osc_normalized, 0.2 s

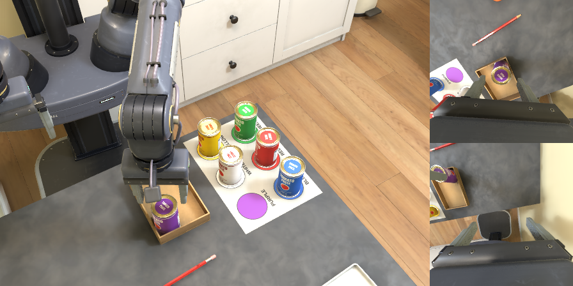R 443 -135 239, 0 0 -100, 0 -100 0, 110. L 582 74 124, 0 0 -100, -42 -91 0, 70. Camera 1048 -17 874, -57 24 -79, 41 91 -1

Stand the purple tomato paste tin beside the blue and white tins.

[0.000, 0.000, 0.000, 0.000, 0.000, 0.000, -1.00, -0.001, 0.000, -0.092, 0.001, 0.001, 0.014, -0.28]
